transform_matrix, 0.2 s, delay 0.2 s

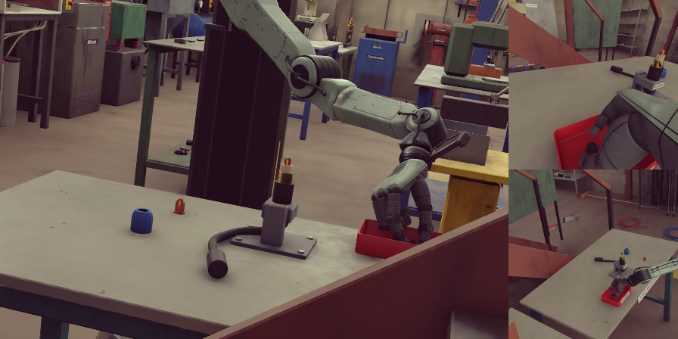R 571 661 37, 31 44 -85, 81 -58 0, 19, tips 19 30 149, 20 83 150, 8 52 85, -14 49 79. Camera 2093 900 458, -91 -35 -21, -38 92 13
matrix: 0.491 0.815 0.309 0.571 0.688 -0.580 0.436 0.661 0.534 -0.002 -0.845 0.037; gripper: 0.019; thumb: 0.019 0.030 0.149; index: 0.020 0.083 0.150; middle: 0.008 0.052 0.085; ring: -0.014 0.049 0.079

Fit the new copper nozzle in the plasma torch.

matrix: 0.499 0.805 0.323 0.571 0.678 -0.594 0.433 0.653 0.540 0.003 -0.842 0.081; middle: 0.008 0.052 0.089; ring: -0.014 0.049 0.080
